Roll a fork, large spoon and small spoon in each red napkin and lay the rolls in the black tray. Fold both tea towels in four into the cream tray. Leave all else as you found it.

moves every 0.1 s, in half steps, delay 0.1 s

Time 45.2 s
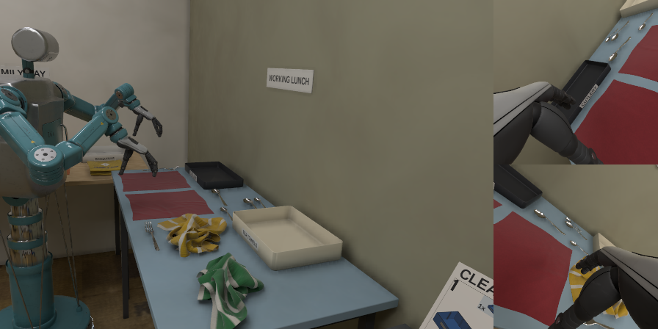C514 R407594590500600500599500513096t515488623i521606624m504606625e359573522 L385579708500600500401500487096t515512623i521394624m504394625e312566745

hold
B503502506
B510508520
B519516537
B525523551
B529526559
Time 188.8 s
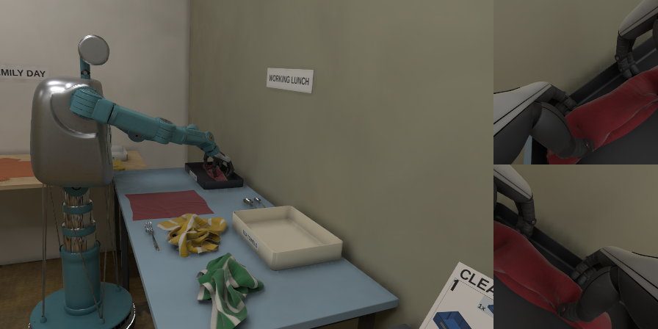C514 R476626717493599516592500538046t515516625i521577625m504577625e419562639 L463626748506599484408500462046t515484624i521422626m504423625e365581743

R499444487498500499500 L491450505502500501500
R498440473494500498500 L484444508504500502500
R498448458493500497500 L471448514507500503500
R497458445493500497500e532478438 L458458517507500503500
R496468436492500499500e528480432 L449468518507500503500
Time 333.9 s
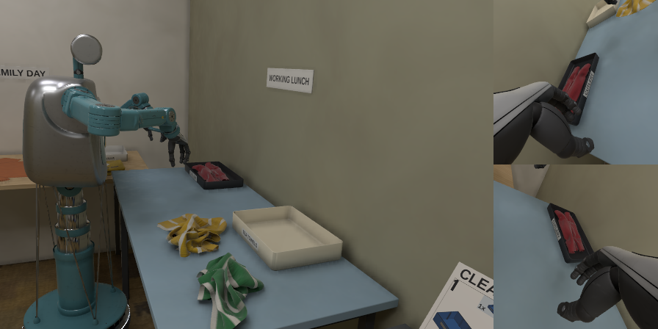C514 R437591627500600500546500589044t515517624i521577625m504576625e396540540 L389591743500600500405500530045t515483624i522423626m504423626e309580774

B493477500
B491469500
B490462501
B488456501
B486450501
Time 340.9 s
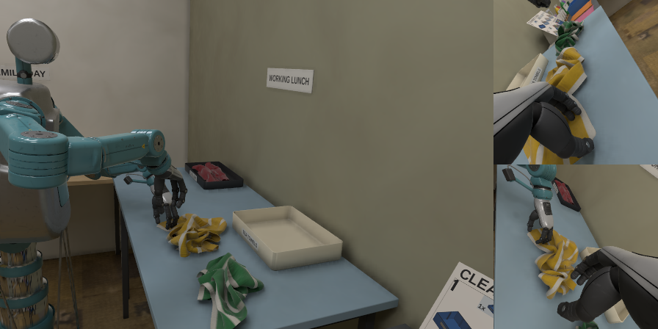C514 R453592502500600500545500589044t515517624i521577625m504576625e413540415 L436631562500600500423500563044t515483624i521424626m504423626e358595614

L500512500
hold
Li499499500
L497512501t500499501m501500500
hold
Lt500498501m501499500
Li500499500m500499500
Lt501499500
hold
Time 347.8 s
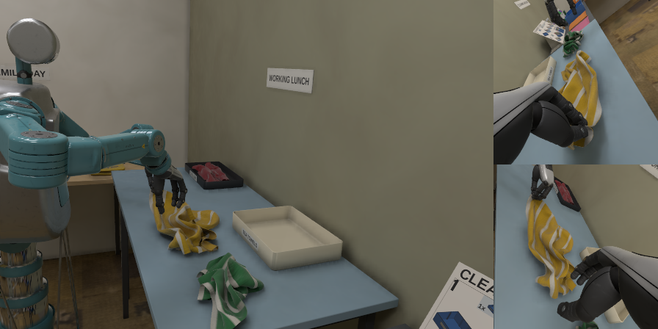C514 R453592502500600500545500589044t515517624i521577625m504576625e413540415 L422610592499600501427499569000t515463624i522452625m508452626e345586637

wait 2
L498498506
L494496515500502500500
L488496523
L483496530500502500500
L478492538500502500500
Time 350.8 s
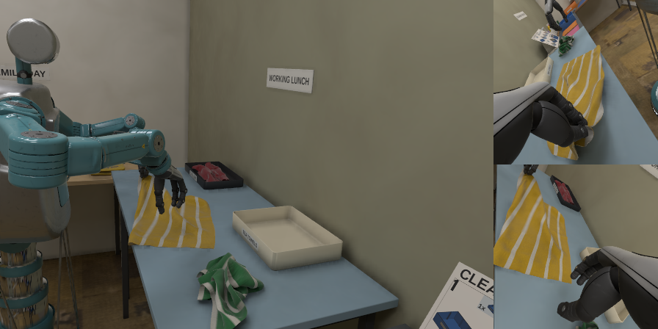C514 R453592502500600500545500589044t515517624i521577625m504576625e413540415 L402606624500600500435500576000t515463624i522452625m508452626e321574651

L466532520500510500500
L462536523500512500500
L465536522500512500500
L465538522502512501500
L467540523502512501500
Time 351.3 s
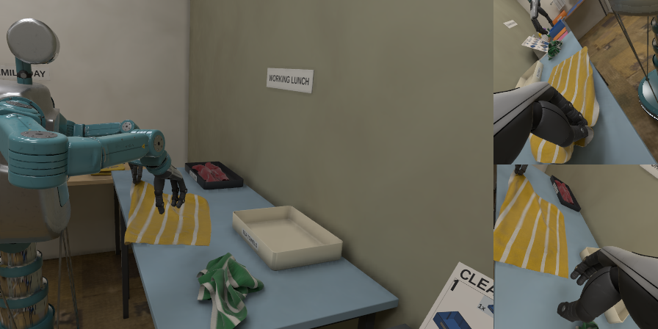C514 R453592502500600500545500589044t515517624i521577625m504576625e413540415 L392616630500600500444500583000t515463624i522452625m508452626e311572652

L469540524500512500500
L469538522500512500500
L473534519500510500500
L479530515502508501500
L485524511501506503500
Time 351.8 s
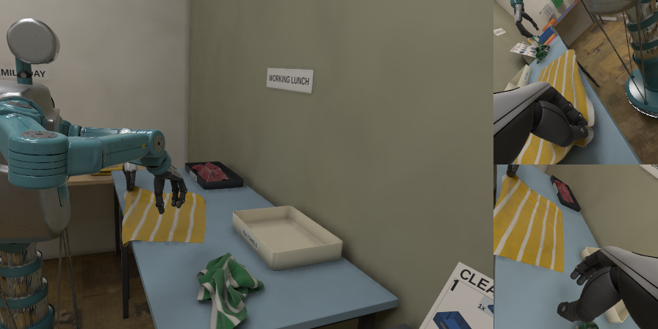C514 R453592502500600500545500589044t515517624i521577625m504576625e413540415 L385625635501600500452500588000t515463624i522452625m508452626e306571651

L490516509499504502500
L494508504
hold
hold
hold
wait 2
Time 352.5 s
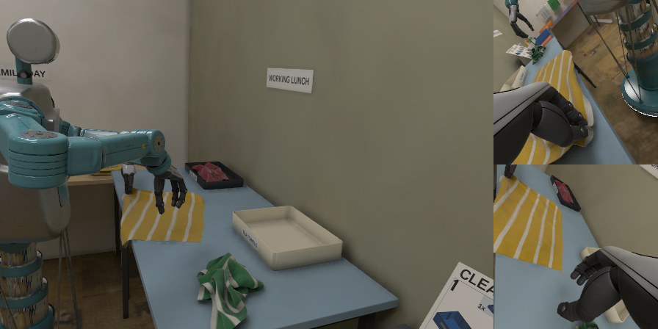C514 R453592502500600500545500589044t515517624i521577625m504576625e413540415 L383628636500600500454500589000t515463624i522452625m508452626e306572651

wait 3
Lt503476490i497514493m497508495
Lt501493497i499497500m497495499
Lt500512500i500477502m498481500
Lt501520500i500474500m499473501
Lt501522501i499476499m499478500
Lt500512501i499488499
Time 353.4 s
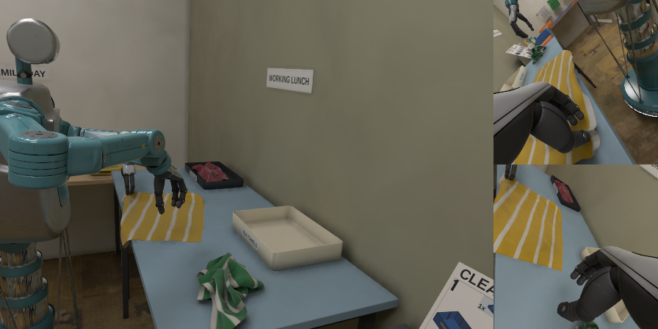C514 R453592502500600500545500589044t515517624i521577625m504576625e413540415 L383628637500600500454500589030t515475624i522431626m505430626e306572651

Lt500504500
hold
hold
Li500501500
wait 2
R498502504500504500500i500499500 L502488501500498500500
R497504507500508500500 L504472502500494500500
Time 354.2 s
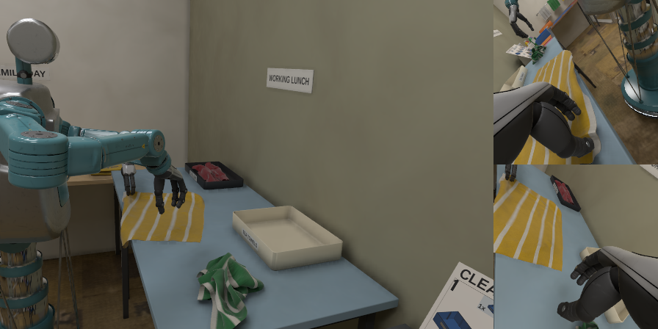C514 R453592503500600500546500589044t515517624i521577625m504576625e413540415 L383627637500600500453500588044t515483624i521424625m504424625e306571651

R495508511500512500500 L506456502501490498500
R495512513500516500500 L506448502500486500500
R493514517500522500500 L512456503500478500500
R492516520500526500500 L518470503500470500500
R493516523500528500500 L523480501498466499500
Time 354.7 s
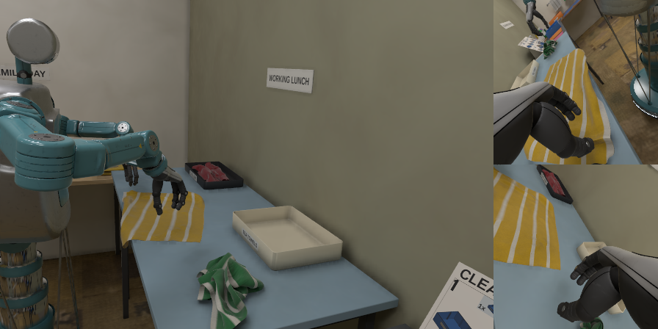C514 R451594506500600500558500581044t515517624i521576625m504576625e415541416 L385617637500600500442500581044t515483624i521424625m504424625e304566653

R493516523500528500500 L529482499498466499500
R493516523500528500500 L532484496500468500500
R491516522500528500500 L538486492500468500500
R491516522500528500500 L543488490500466500500
R493514523500528500500 L547488487500466500500
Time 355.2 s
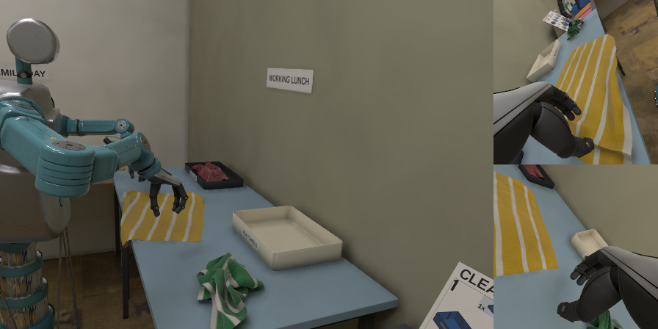C514 R449599512500600500577500564044t515517624i521576625m504576625e421545422 L394612636500600500420500560044t515483624i521424625m504424625e305566653

R493514523500528500500 L552490485500468500500
R493516523500528500500 L557490483501468498500
R493518523500528500500 L563492479501466498500
R491518522500528500500 L566494477500466500500
R491516522500528500500e526520547 L569494474500466500500
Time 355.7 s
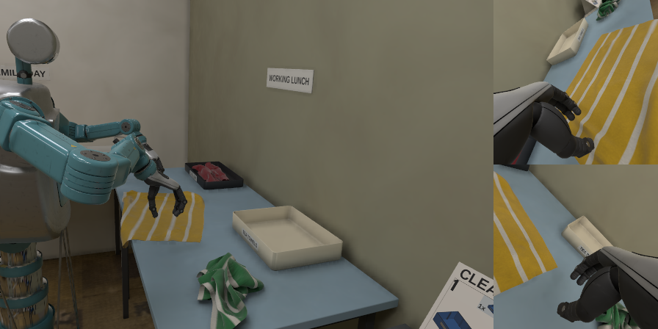C514 R447603518500600500591500542044t515517624i521576625m504576625e428552432 L409610632500600500406500533044t515483624i521424625m504424625e315574651

R493516523500526500500 L573494474500466500500
R493516523500526500500 L579496470499468497500
R492516520498528499500 L584498470501468498500
R492514518498524499500 L575498470500472500500
R493512517500520500500 L564498477500478500500
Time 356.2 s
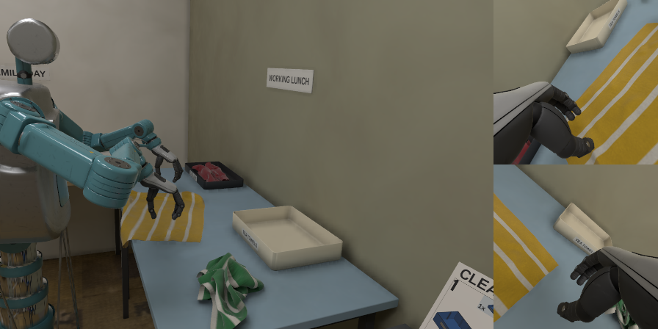C514 R445607524500600500599500516044t515517624i521576625m504576625e434559448 L431609624500600500400500502044t515483624i521424625m504424625e340583642

R495510513500514500500 L546498482501484498500
R496506509500510500500 L533500488501488498500
L518500492
hold
hold
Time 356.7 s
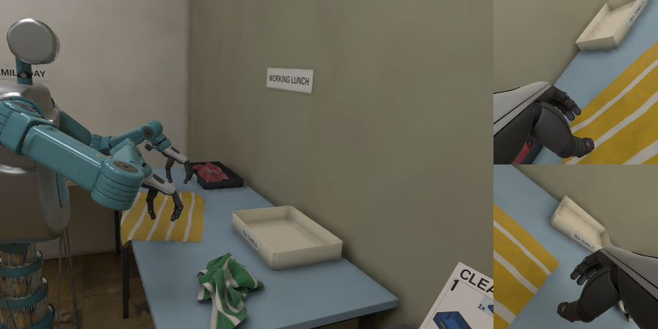C514 R444609526500600500600500508044t515517624i521576625m504576625e435562452 L439609621500600500400500493044t515483624i521424625m504424625e348584637

R500500500
hold
B499504500
B496516499
B492531499
B489543499
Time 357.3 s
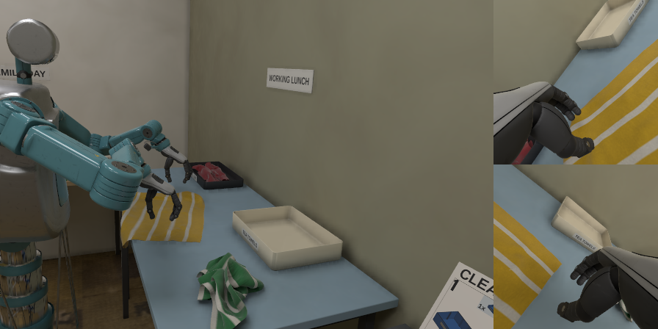C514 R442609529500600500600500508044t515517624i521576625m504576625e433562454 L436609624500600500400500493044t515483624i521424625m504424625e346584640

B487549499
B487548498
B489540498
B493528499
B497512500
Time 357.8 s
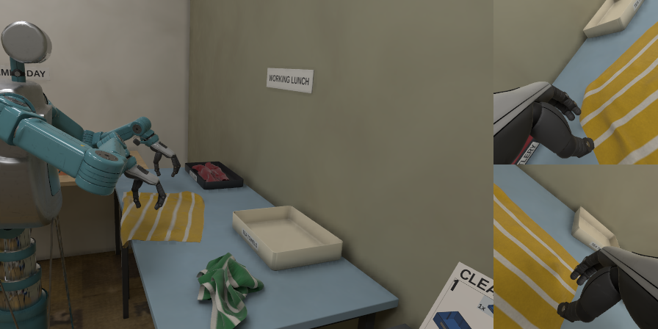C514 R426608549500600500600500508044t515517624i521576625m504576625e417562474 L421609644501600500400501494044t515483624i521424625m504424625e332584660

hold
hold
hold
hold
hold
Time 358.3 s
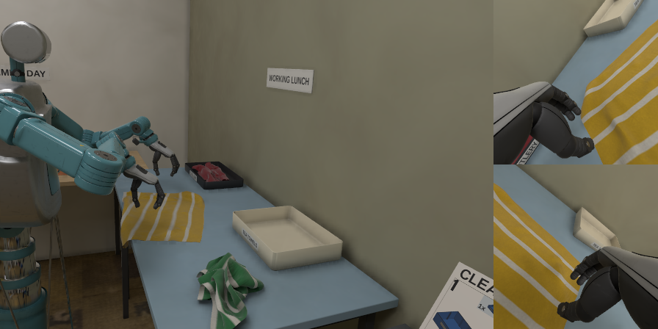C514 R425609550500600500600500508044t515517624i521576625m504576625e415562476 L420609645500600500400500494044t515483624i521424625m504424625e330584662

hold
R501506503 L500506500
R501514507 L499514502
R503522510 L498524504
R504530512 L498532504
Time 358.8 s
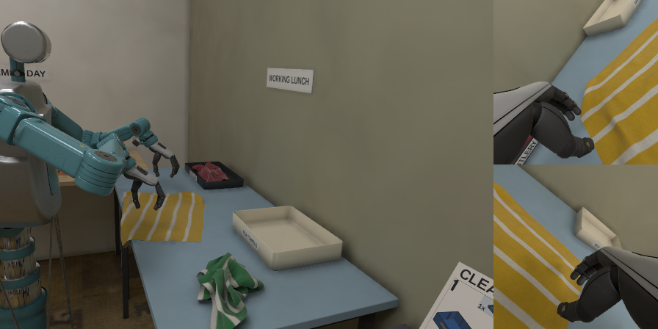C514 R425611551500600500600500508044t515517624i521576625m504576625e415563477 L420611645500600500400500494044t515483624i521424625m504424625e329585662

R505538515500502500500 L498540504500498500500
R503544514 L496546505
R503550510 L498548504500498500500
R502550505 L499548502
R501544503502502501500 L500542500
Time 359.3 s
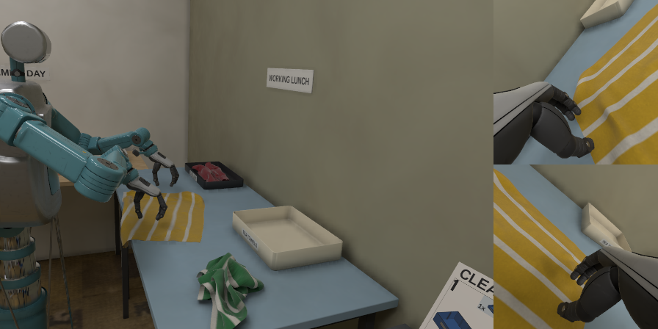C514 R426622554500600500600500507044t515517624i521576625m504576625e414568480 L420622646500600500400500492044t515483624i521424625m504424625e326588660

R501536503e496510505 L500536500
R499526502 L500528500
R500518500 L500520500
R500510500
hold
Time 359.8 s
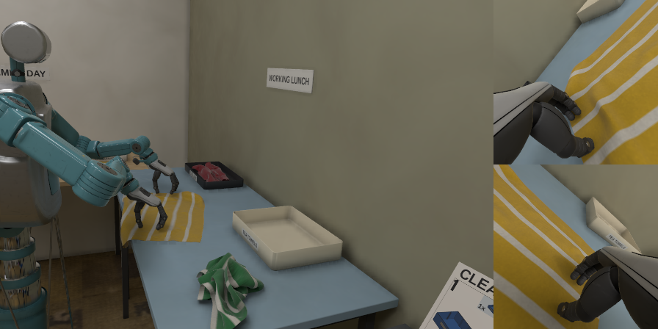C514 R426629554500600500600500506044t515517624i521576625m504576625e412571481 L420630646500600500400500492044t515483624i521424625m504424625e325590658

L500500500
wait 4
R501500498 L501500498
hold
hold
hold
R500502500 L500502500
R500506500 L500506500
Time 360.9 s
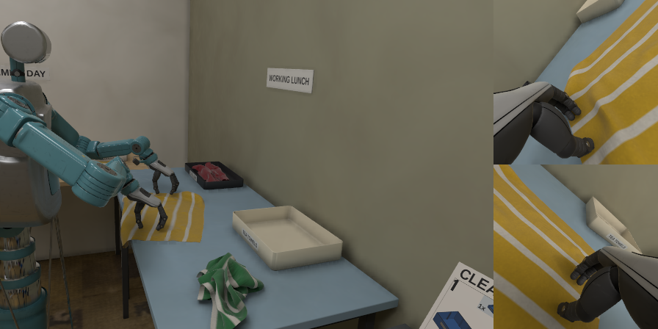C514 R426630554500600500600500506044t515517624i521576625m504576625e412571480 L420630646500600500400500492044t515483624i521424625m504424625e325591658

R500508500 L500508500
R500510500 L500508500
R500510500 L500510500
R500512500 L500512500
hold
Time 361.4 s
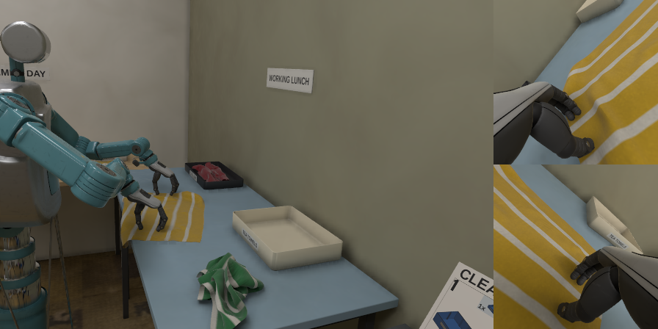C514 R427631554500600501600500506044t515517624i521576625m504576625e412572480 L420631646501600500400501492044t515483624i521424625m504424625e325591658

R500512500498500499500t501501500 Li500499500
Lm500500501
Ri500501500
Lm500499501
Rt501503500i500498500m500498500 Lt500497500i500502500m500502500
R499510497t501505500i500496500m500496500 Lt500495500i500505500m500505500
R499508497i500495500
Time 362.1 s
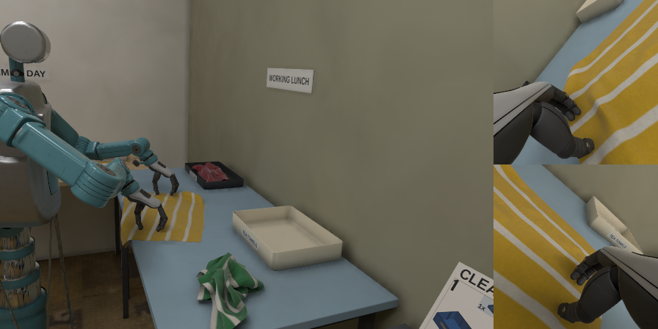C514 R427631554500600500600500506044t514517624i521575625m504575625e412572481 L420631646501600500400501492043t515483624i521425625m504425625e325591658

Ri500496500m500496500 Li500505500m500505500
Rt500504500i500496500m500496500 Lt500496500i500505500m500504500
Rt500504500i500496500m500496500 Lt500496500m500504500
Ri500496500m500496500 Lt500496500i500505500m500504500
R502510501t500505500i500496500m500496500 L497510501t501495500i500505500m500504500
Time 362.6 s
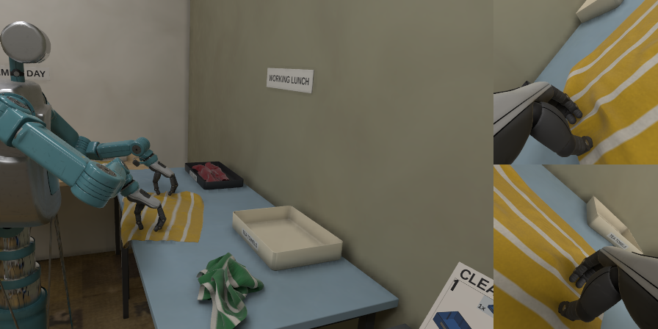C514 R426631554500600500600500506035t515519624i521569625m504569625e412572480 L420631646501600500400501492033t515480624i521432625m504432625e325591658

Ri500496500m500496500 Li500505500m500504500
Rt501505500i500496500m500496500 Lt501495500i500505500m500504500
R501508498t501506500i500495500m500496500 L500512500t500495500i500505500m500504500
Ri500495500m500496500 Lt500495500i500505500m500504500
Rt501506500i500495500m500496500 Lt500495500i500505500m500504500
